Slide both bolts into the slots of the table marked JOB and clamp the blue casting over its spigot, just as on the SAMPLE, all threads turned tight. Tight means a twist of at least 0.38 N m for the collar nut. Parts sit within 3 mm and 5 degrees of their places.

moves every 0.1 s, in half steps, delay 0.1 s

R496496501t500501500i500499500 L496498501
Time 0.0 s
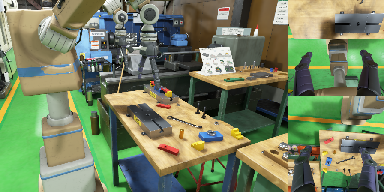C521 R503552437500600500455500590126t500426646i500574647e478465391 L468554522500600500545500411126t500575646i500426647e426470557

Rt500512500i500488500 L489500512
L479502529
Rt500511499i500489499 L464508556
Rt500507499i500490499 L452512580
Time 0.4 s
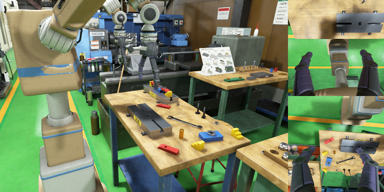C521 R503552437500600500455500590109t500437646i500562647e478465391 L466554526500600500545500410126t500575646i500426647e425470560

Rt500506500i500489500 L442514596
R496498501t500505500i500488500 L438516603
Rt500506500i500488500 L435518606
Rt500507500i500488500 L436516604
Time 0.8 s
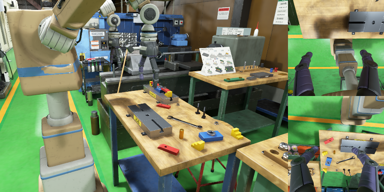C521 R502552438500600500455500590089t500444646i500550647e478465391 L455558546500600500545499411126t500575646i500426647e418471579

Rt500508500i500488500 L435516606
Rt500508500i500488500 L436516604e427512571
Rt500508500i500488500 L436518604
Rt500508500i500488500 L436516605
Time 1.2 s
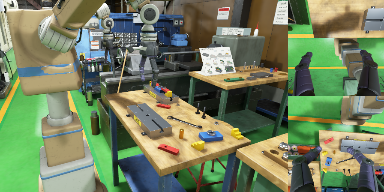C521 R503552437500600500456500590065t500454646i500536647e478465390 L443562567500600500545500410126t500575646i500426647e403474597

Rt500508500i500488500 L435516606
Rt500511500i500495500 L436516604
Rt500512500i500495500 L437516601
Rt500512500i500497500 L442516596e425528528
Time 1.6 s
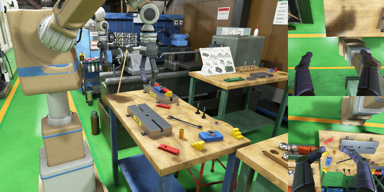C521 R502552438500600500455500590043t500465646i500525647e478465390 L430566589500600499545499410126t500575646i500426647e385480609

Rt500502500i500498500 L450514581e440520517
Rt500507498i500486496 L462508563e458518512
Rt500505500i500499500 L477502536e479512506
Rt500508498i500491497 L489500513
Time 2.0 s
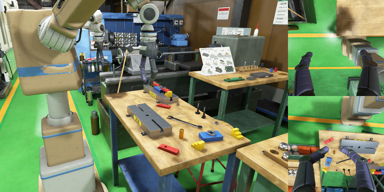C521 R502552438500600500456500590026t500474645i500517645e478465391 L421569605500600499545499410126t500575646i500426647e371485614

Rt500514496i500483493
Rt500500501i500505501
L499496498
hold
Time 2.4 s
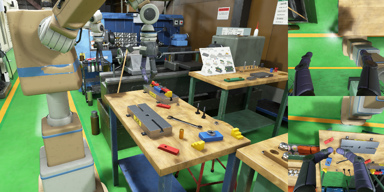C521 R502552438500600500455500590013t500483644i500512643e478465391 L420569606500600500545500411126t500575646i500426647e370486614

Ri500506502
R495496497
hold
R497496497
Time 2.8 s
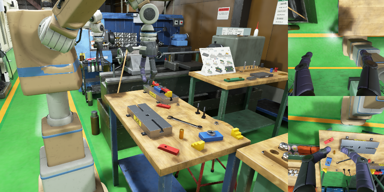C521 R502552438500600500455500590027t500478646i500521647e478465390 L420569606500600500545500411126t500575646i500426647e370486614

hold
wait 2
R499498496
R503496489501504498500
R507492479501508498500
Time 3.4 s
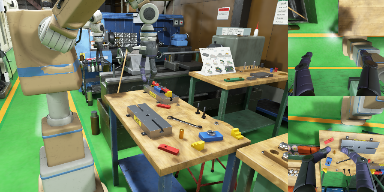C521 R502552437500600500456500590027t500478646i500522647e478465390 L420569606500600500545500411126t500575646i500426647e370486614

R512490468501512496500e486496481
R516490460503516495500e480494474
R515490452504518493500e474498466
R515490444505522495500e471506458
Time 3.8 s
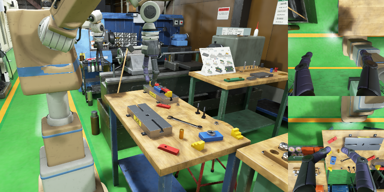C521 R505550431503600502464499593027t500478646i500522647e475465386 L420569606500600500545500411126t500575646i500426647e370485614

R513492438507524494500e468510453
R512494434509526495500e465514450
R508502433511526495500e464522448
R502510435512528499500e464530446
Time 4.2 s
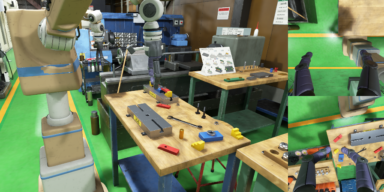C521 R508549418507600507481495598027t500478646i500522647e468467375 L420569606500600500545500411126t500575646i500426647e370485614

R496518441515526500500e466540447
R492528448517526501500e466548447
R487536460518522505500
R483546476519518507500
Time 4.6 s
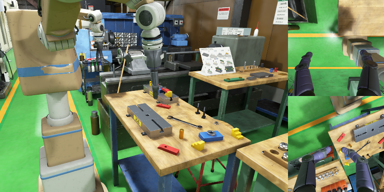C521 R508554407509598517499483598027t500478646i500522647e460476363 L420569606500600500545500411126t500575646i500426647e370486614

R481552493519514509500e492572465
R478556510520508511500e501576473
R477558527520502511500e509578481
R477558542518496512500e523580493
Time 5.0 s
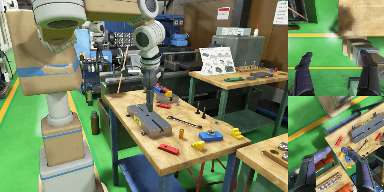C521 R504565407504595531509469595027t500478646i500522647e457490356 L421569606500600500545500411126t500575646i500426647e370486614

R479554556515490510500e534578503
R481548564513486509500e541566513
R480540570510482507500e550556521
R480534570506478507500e552548529
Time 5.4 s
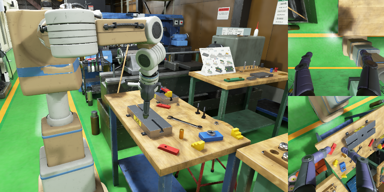C521 R501577419495591541504459591027t500478646i500521647e462505355 L421569606500600500545500411126t500575646i500426647e370486614

R483526563501474504500e556540536
R489520555496472499500e558526542
R493514548493472496500e556508544
R497508534488474493500e552482545 Le501500498
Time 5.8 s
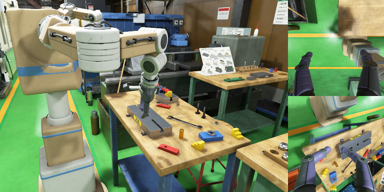C521 R498582432486591539488459591027t500478646i500521647e473513362 L421569606500600500545500411126t500575646i500426647e370485614

R502504522485476492500e546470545
R509498510482478488500e542464544 Le502502499
R513496501480480489500e536462546
R518492491478482488500e531458543
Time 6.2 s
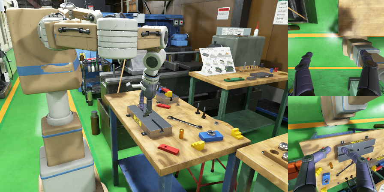C521 R499584436486595527471470591027t500478646i500521647e482508371 L421569606500600500545500411126t500575646i500426647e370485614

R521488486480486487500e523458537
R524486481482488487500e515458531
R523484477482490487500e512460528
R521484477484492488500e509464524
